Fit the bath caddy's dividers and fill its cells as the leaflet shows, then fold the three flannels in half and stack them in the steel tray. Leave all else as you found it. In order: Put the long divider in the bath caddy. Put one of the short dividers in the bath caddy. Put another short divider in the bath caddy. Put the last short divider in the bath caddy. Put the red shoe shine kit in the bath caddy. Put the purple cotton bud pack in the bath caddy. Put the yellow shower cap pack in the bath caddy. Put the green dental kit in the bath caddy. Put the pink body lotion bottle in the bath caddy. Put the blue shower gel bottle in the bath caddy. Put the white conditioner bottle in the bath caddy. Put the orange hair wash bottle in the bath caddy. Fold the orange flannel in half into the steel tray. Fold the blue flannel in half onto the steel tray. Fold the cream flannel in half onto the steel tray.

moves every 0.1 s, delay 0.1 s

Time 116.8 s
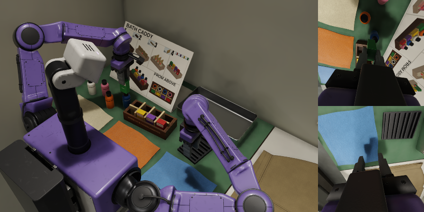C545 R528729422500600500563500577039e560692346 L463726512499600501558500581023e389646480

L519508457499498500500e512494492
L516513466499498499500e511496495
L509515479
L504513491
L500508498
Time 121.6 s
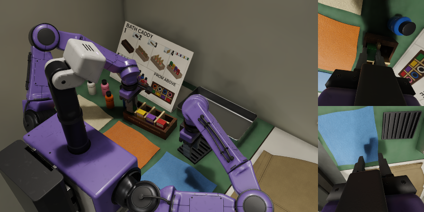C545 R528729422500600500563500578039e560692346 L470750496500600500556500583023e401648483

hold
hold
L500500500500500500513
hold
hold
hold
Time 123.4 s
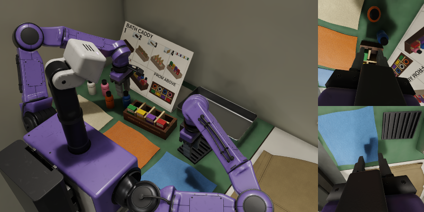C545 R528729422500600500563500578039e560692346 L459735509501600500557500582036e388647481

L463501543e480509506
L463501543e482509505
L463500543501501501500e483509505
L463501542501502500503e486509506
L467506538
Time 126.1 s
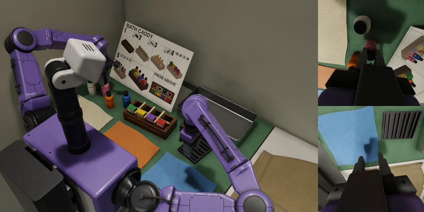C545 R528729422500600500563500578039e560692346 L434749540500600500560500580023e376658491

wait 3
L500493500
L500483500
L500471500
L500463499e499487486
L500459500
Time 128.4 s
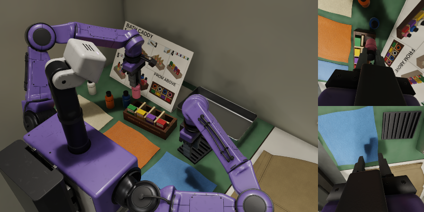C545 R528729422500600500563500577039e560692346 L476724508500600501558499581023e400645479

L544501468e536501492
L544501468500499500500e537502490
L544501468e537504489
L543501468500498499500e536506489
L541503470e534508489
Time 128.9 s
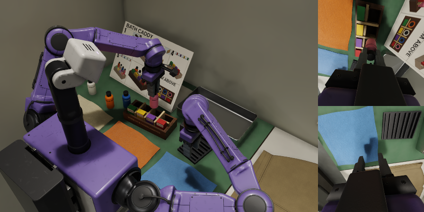C545 R528729422500600500563500577039e560692346 L496725493499600501557500582023e416646475

L537506474e531509490
L524509483
L511510493
L502507499
hold
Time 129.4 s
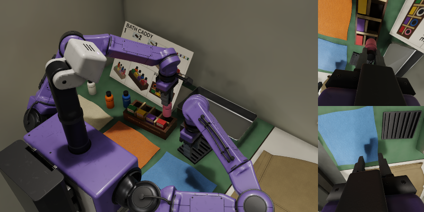C545 R528729422500600500563500578039e560692346 L508728484500600501556499583023e428649471

hold
hold
L500500500
hold
L499501500
L499502500
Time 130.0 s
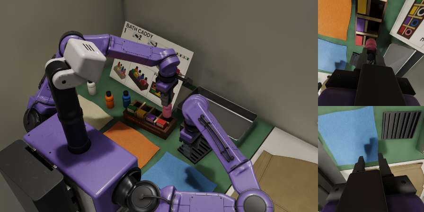C545 R528729422500600500563500578039e560692346 L508729484500600501556499583023e428649471

L500502500
L500503500
L500505500
L500507500
L500507500
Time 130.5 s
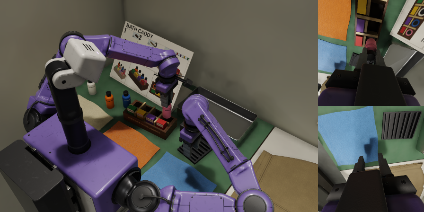C545 R528729422500600500563500577039e560692346 L508730484500600501556499583023e428650472

L500506500
L499506500
L499506500
L500506500
L500506500
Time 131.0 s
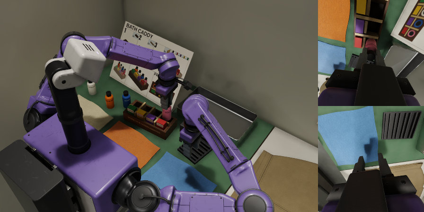C545 R528729422500600500563500578039e560692346 L508734484500600501556499583023e429651473

L500506500
L500507500
L500507500
L499507500
L499506500
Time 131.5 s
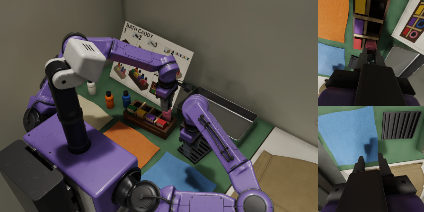C545 R528729422500600500563500578039e560692346 L508737484500600501556499583023e430652473

L500506500
L500506500
L500506500
L500506500
L500506500e503501498
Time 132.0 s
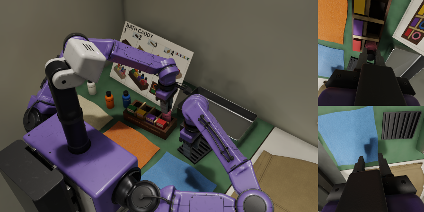C545 R528729422500600500563500578039e560692346 L508740484500600501556499583023e430653474

L500507500
L500506500
L500506500
L499506500
L499507500
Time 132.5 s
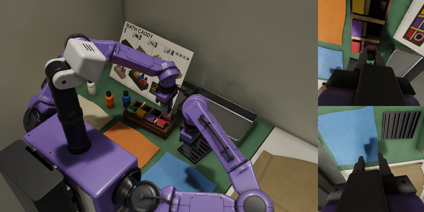C545 R528729422500600500563500577039e560692346 L508743484500600501556499583023e432653474

L500506500
L500506500
L500504500
L500500500
hold
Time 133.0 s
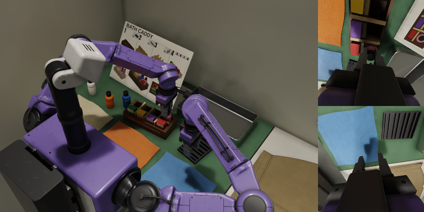C545 R528729422500600500563500578039e560692346 L508745484501600501556499583023e432654475

hold
hold
hold
hold
L500500500500500500513
hold
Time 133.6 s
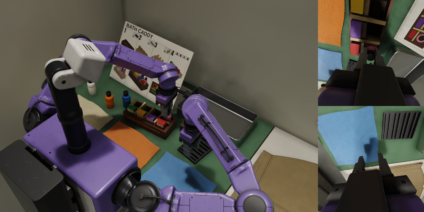C545 R528729422500600500563500577039e560692346 L508745484500600501556499583023e432654475

hold
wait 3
L499492500
L499484500
L496474502
L491470506
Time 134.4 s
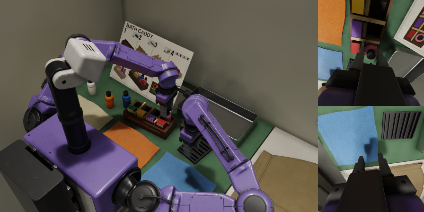C545 R528729422500600500563500578039e560692346 L508743484500600501556499583036e431653474

L479477515
L466487525e470489508
L457496531499500501500e466491511
L455499533e464493511
L455500533e464496511
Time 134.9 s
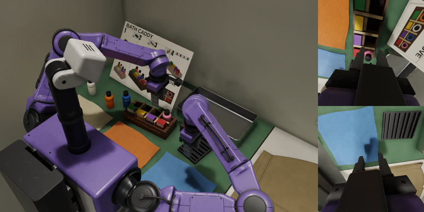C545 R528729422500600500563500578039e560692346 L497734492501600501556499583036e420648477

L455500533500501501500e464497510
L455501533e465499509
L455501533e465500508
L455500533e466501506
L456501532500500500503e468502505
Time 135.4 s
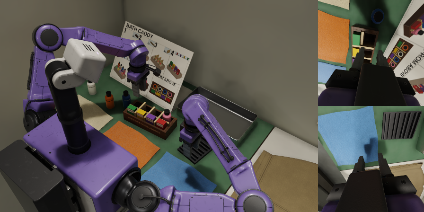C545 R528729422500600500563500578039e560692346 L477734507500600500557500582036e403647482

L463509527
L473516520500501501500
L485519511
L495516505500500501500
L499510501
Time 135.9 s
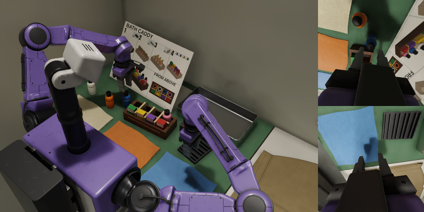C545 R528729422500600500563500577039e560692346 L462739519500600500558500582039e393649485

hold
hold
hold
hold
L501507500
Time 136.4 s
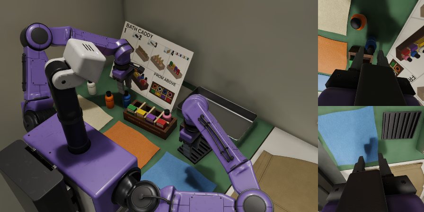C545 R528729422500600500563500577039e560692346 L461741519500600500557500582039e393650486

L500514501
L500519501
L500518501
L500512500
hold
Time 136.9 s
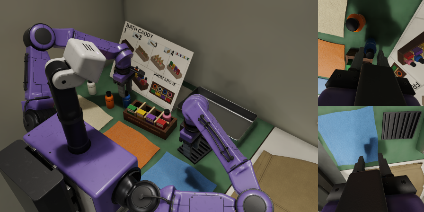C545 R528729422500600500563500578039e560692346 L462748519500600500557501582039e395652488

L500501500
hold
hold
L500500500500500500475
hold
hold
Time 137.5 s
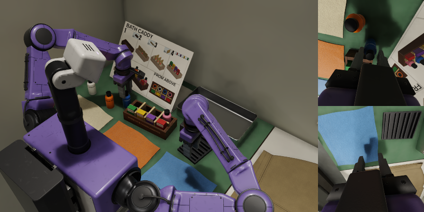C545 R528729422500600500563500578039e560692346 L462748519500600500557500582035e395653489

hold
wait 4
L500491500
L500482500e497493492
L500470500e494489488
L500463499e493488486
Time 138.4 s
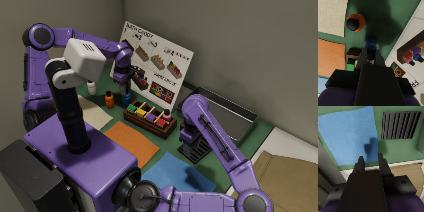C545 R528729422500600500563500578039e560692346 L462745519500600500557500582023e394652488

L500458500
L502458499
L509462493500499500500
L518469486
L530482477e520492490
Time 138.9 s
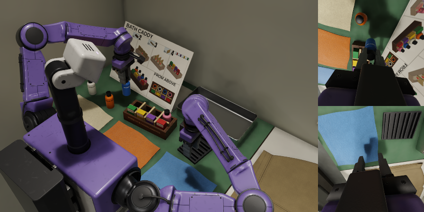C545 R528729422500600500563500578039e560692346 L463726518500600500557500582023e391647482

L539494471e528494492
L543501467e533497493
L545502466e533499493
L544502466500499499500e534501492
L544503466e534502492
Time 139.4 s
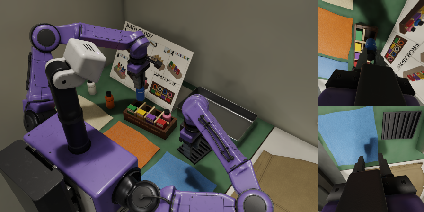C545 R528729422500600500563500577039e560692346 L481724504499600500556500583023e404645478

L542505468e534504492
L538508471e531505493
L525511481
L511511491
L502508499
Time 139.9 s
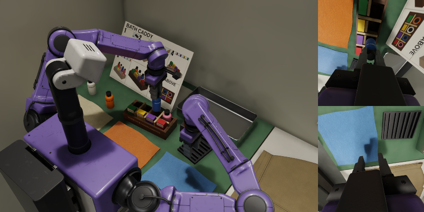C545 R528729422500600500563500578039e560692346 L497727491500600500556500583023e419646474

L499503501
hold
hold
hold
hold
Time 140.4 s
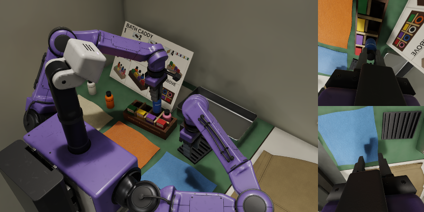C545 R528729422500600500563500578039e560692346 L497729491500600500556500583023e419647474

L499500501
L499501501
L499502501
L499502500
L500504500
L500505500
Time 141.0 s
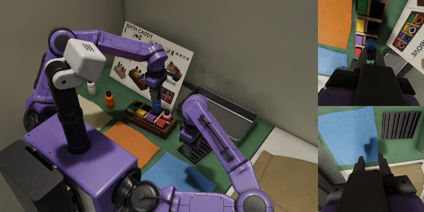C545 R528729422500600500563500577039e560692346 L497729491500600500556500583023e419647475

L500506500
L500506500
L500506500
L500506500
L500507500
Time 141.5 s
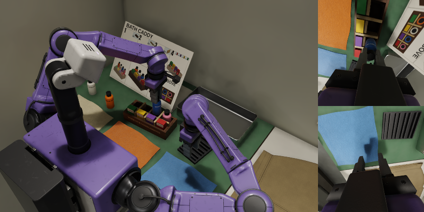C545 R528729422500600500563500577039e560692346 L497732491500600500556500583023e420648476

L500507500
L499506499
L499506499
L499506500
L500507500
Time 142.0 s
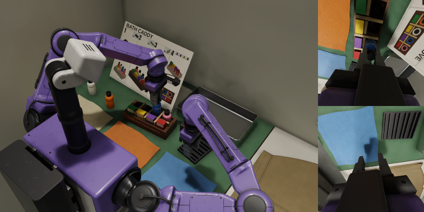C545 R528729422500600500563500578039e560692346 L497735491500600500556500583023e420649476

L500507500
L500506500
L500506500
L500506500
L500506500
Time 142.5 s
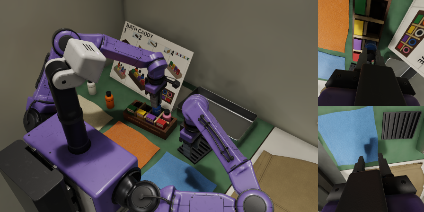C545 R528729422500600500563500578039e560692346 L497738491500600500556500583023e421650477

L500506500
L500506500
L500507500e503500498
L500507500
L499506500
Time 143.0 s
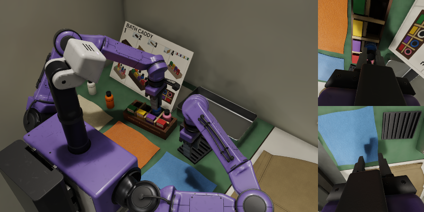C545 R528729422500600500563500578039e560692346 L497741491500600500556500583023e422650478

L499506500
L500506500
L500506500
L500506500
hold
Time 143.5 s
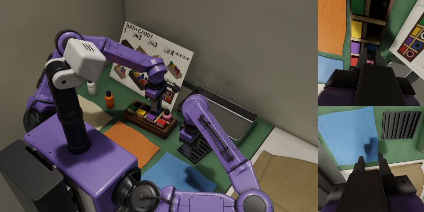C545 R528729422500600500563500578039e560692346 L497745491500600500556500583023e423651478

L500500500
hold
hold
hold
hold
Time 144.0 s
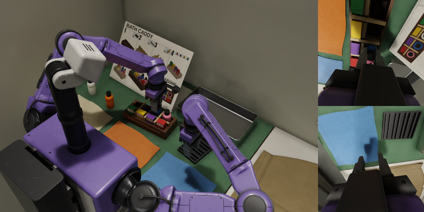C545 R528729422500600500563500577039e560692346 L497745491500600500556500583023e423651478

hold
L500500500500500500515
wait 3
R500499500 L500499500
R500495500e500495500 L500495500e500495500
R500488500e500488500 L500488500e500488500
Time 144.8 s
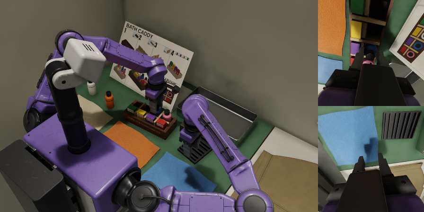C545 R528729422500600500563500578039e560692346 L497745491500600500556500583038e424651478

R500480500e500480500 L499480500e500480500
R499473500e500475500 L499473499e499475499
R499469500e500472501 L499469499e498473499
R500471500e500473500 L500471500e499474499
R500474500e500475500 L500473501e499475500
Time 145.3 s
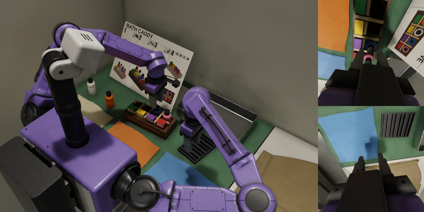C545 R528720422500600500563500577039e560683347 L497736491500600500556500583038e423642478

R500477500e500476500 L500476500e500476500
R500477500e500476500 L500476500e500476500
R500476500e500476500 L500476500e500476500
R499476500e500476500 L500477500e501476500
R499478500e500477500 L500479500e501477501
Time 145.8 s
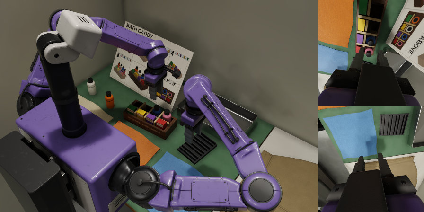C545 R528708422500600500563500578039e560672347 L497724491500600500556500583038e423631478

R500485500e501481499 L500485500e502480501
R500492500 L500492500e502488501
hold
hold
hold
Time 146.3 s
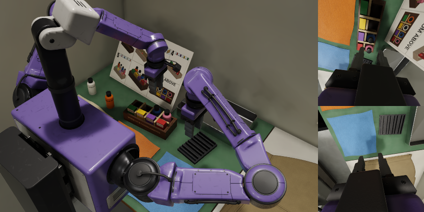C545 R528702422500600500563500578039e560664346 L497718491500600500556500583038e424624478

hold
L490501506
L479503513
R500500500 L465506522
L456508527e468496510
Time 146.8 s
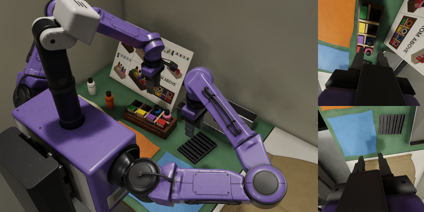C545 R528702422500600500563500578039e560664346 L493718494500600500556500583038e421623479

L450509530e465496510
L450509530
L450509530
L450509530
L450509531e466502505
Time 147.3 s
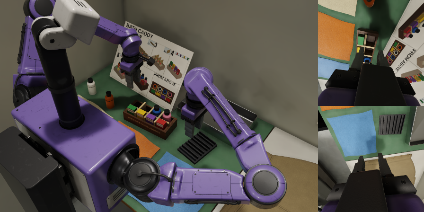C545 R528702422500600500563500578039e560664346 L470723508501600500556500583038e405622485

L450509531
L450509531
L450509530
L449509531e471506502
L449509531
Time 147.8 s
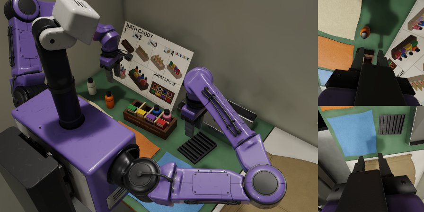C545 R528702422500600500563500577039e560665346 L448727523501600500556500583038e388625488

L449509531
L450509531
L450509532e477510501
L452511530
L462517524
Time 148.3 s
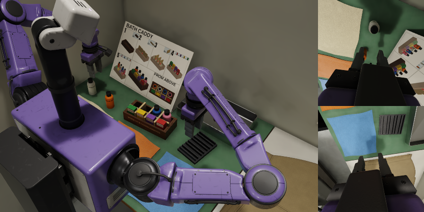C545 R528702422500600500563500578039e560664346 L425731537501600500556500583038e375629489

L475523516
L488523508
L495519503
L499510501
hold
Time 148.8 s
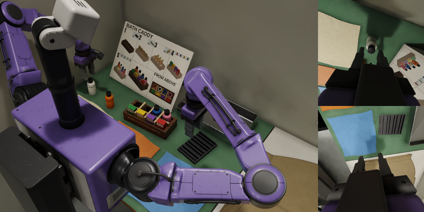C545 R528702422500600500563500577039e560664346 L416741543500600500556500583038e371635492

L500500500
hold
hold
L501507500
L501514501500500501500
L501520501
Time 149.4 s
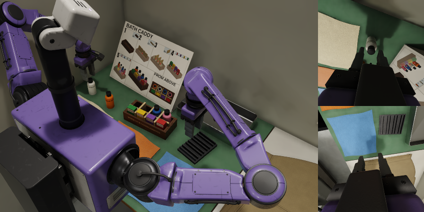C545 R528702422500600500563500578039e560664346 L416742543500600500556500583038e371636493

L502519502
L501513501
hold
hold
hold
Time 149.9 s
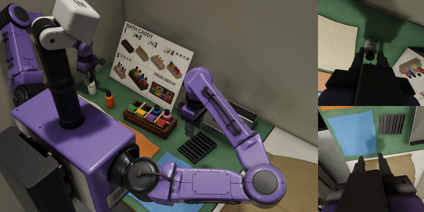C545 R528702422500600500563500578039e560664346 L417749543499600500556500583038e374639496

hold
L500500500500500500476
hold
hold
hold
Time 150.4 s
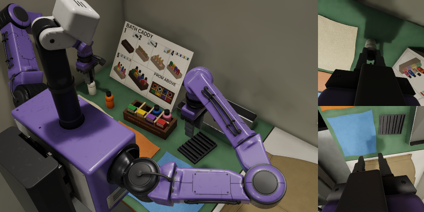C545 R528702422500600500563500578039e560664346 L417748543499600500556500583023e373639496

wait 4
L500492500e501494496
L500482500e499490492
L500470500e497485488
L500463499
L500459499
L501458499
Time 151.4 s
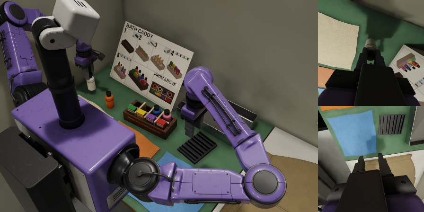C545 R528702422500600500563500578039e560664346 L417739543500600500556500583023e372634492

L505460497
L511463493
L524476485e511486490
L537489477e518489496
L545499472e523491501
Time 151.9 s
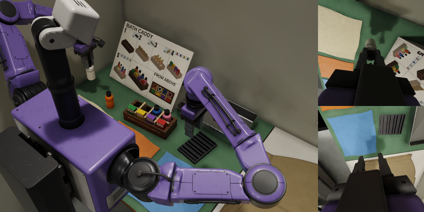C545 R528702422500600500563500577039e560664346 L420722541500600500556500583023e371627485

L548502471e524493502
L547503471e525494503
L547502471e527495502
L547502471e528496502
L547502470e530497501
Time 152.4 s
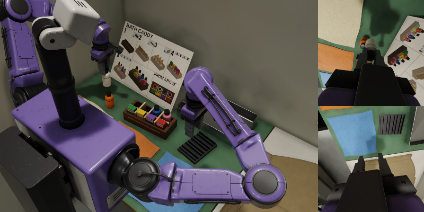C545 R528702422500600500563500577039e560664346 L442723527499600500556500583023e384624486

L547502470e531497501
L547502471e533498500
L547502471e534499499
L547502471e535501498
L548502471e535502496
